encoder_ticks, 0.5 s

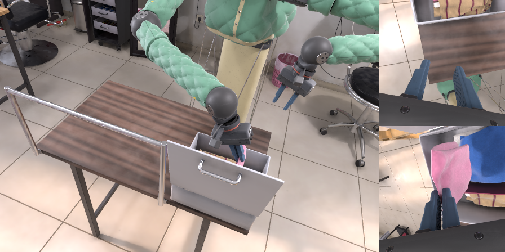R joints 74 -8 -82 65 87 -70 52, 755 433 1001, -13 44 -89, 26 -85 -45, 4. L joints 109 94 -115 138 -96 75 -140, 493 439 1070, 15 -14 -98, -9 -99 13, 36. Torso joints 780. Camera 1330 587 1653, -62 -38 -69, -60 80 10
2887,1953,1117,2784,3033,1253,2643,4,3285,3116,738,3619,952,2897,459,36,780

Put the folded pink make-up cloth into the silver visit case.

2865,1938,1107,2757,3031,1285,2626,5,3285,3116,738,3619,951,2897,459,36,780
